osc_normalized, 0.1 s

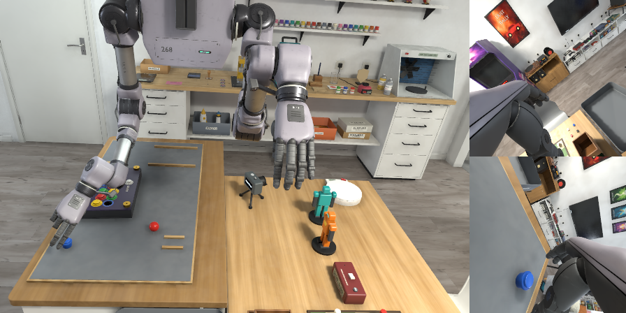R 376 -355 952, 4 -54 -84, 100 3 3, 96, tips 15 -8 124, 26 104 125, 5 103 126, -11 40 66, -27 37 59. L 589 256 1362, 0 0 -100, -100 0 0, 96, tips 15 12 123, 26 -105 124, 5 -106 125, -16 -106 122, -40 -102 103. Base. Camera 1205 138 1723, -87 3 -48, 0 100 7

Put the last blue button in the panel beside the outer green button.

[-0.001, -0.004, -0.003, 0.088, 0.018, 0.047, -0.60, 0.000, 0.021, -0.001, -0.001, -0.019, 0.000, 0.000, -0.020, 0.000, 0.000, 0.000, 0.000, 0.000, 0.000, 0.000, 0.000, 0.000, 0.000, 0.000, 0.000, 0.000, -1.00, 0.000, 0.000, 0.000, 0.000, 0.000, 0.000, 0.000, 0.000, 0.000, 0.000, 0.000, 0.000, 0.000, 0.000, 0.000, 0.000, 0.000, 0.000]
